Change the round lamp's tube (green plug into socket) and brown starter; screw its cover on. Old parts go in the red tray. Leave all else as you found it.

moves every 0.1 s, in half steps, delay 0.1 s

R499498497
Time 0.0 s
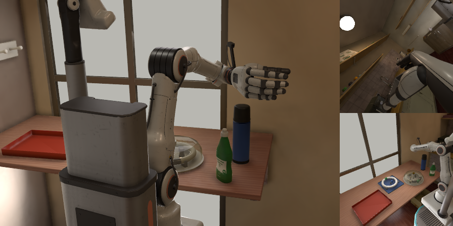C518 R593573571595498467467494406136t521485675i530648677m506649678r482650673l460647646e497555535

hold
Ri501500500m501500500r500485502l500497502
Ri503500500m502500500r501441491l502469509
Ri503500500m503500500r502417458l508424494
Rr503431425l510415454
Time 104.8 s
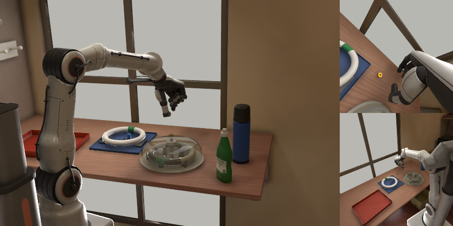C518 R499630647530595498532492594028t523533655i523601656m509562605r486557594l470556585e417552531

R493502413501504472500
R497500403499506480500
R501500399500508496500
R503500398502508512500
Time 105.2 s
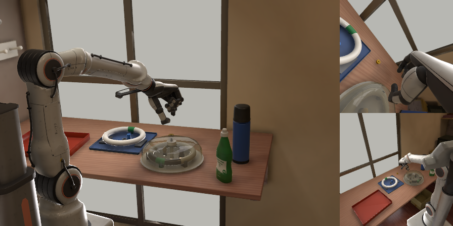C518 R498630628543590499534485593028t523533655i523601656m509562605r486557594l470556585e406551514

R507500405501508524500
R509498415501508533500
R509500430501506535500
R509504441501504535500
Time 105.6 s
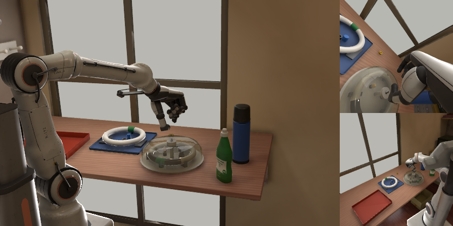C518 R499631609524597499541490591028t523533655i523601656m509562605r486557594l470556585e399552509

R507514457502504538500
R506524474502506538500
R506520490500504526500
R503508497
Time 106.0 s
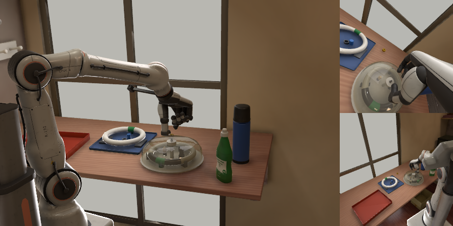C518 R499635603501600500545499589028t523533655i523601656m509562605r486557594l470556585e404551515

hold
hold
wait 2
R500500500
hold
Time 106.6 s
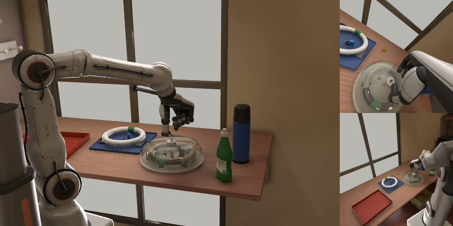C518 R499635603500600500545500589028t523533655i523601656m509562605r486557594l470556585e404551515

R500500500
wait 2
R498518499
R496536498
R496540498
R499528497
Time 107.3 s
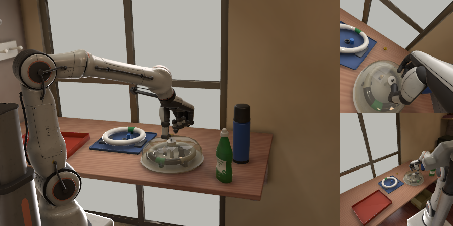C518 R499640603500600500545500589028t523533655i523601656m509562605r486557594l470556585e405551516

R501520498
R501514498
R498508499
R498502499
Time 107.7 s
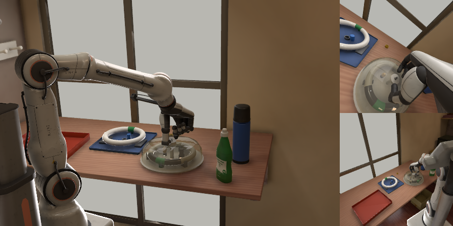C518 R499644603500600500545500589028t523533655i523601656m509562605r486557594l470556585e406551516

hold
hold
R500500500
R500506500
R500510500
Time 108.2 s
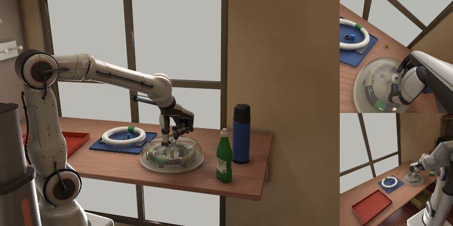C518 R499645603500600500545500589028t523533655i523601656m509562605r486557594l470556585e406551516

R499512497
R498498499i500500501
hold
R500500500
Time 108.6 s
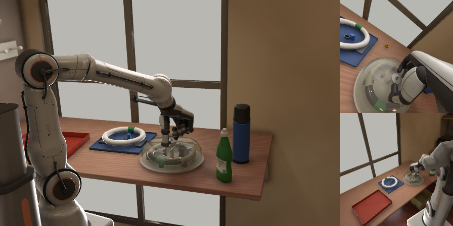C518 R499645603500600500545500589027t523533655i523601656m509562605r486557594l470556585e406551516

hold
R501500498
hold
Rt501506500i500496500
Rt501507500i500495500
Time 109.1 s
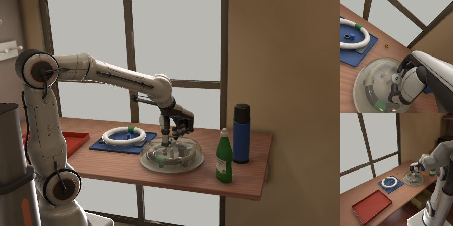C518 R499645603500600500545500589026t523534655i523600656m509562605r486557594l470556585e406551516

hold
R498502499t500499499i501495500
Ri501495500
Rt500497500
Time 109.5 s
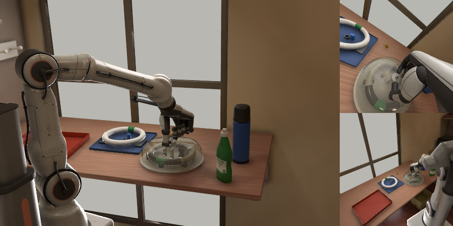C518 R499645603500600500545500589020t524537654i525593656m509562605r486557594l470556585e406551516

Ri500496500
Ri500496500
R501502498i500499501
Rt501507499i501497499m500500499r500500499l500500499
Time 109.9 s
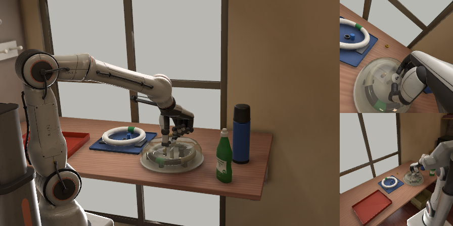C518 R499645603500600500545500589020t524535655i525590656m509562605r486557594l470556585e406551516

Rt501512497i501493497m500500496r500500496l501500496
Rt502516495i502488495m500499495
Rt501514495m500500495r500500496l501501496
R500500500t501514496m500500495r500500496l501501496
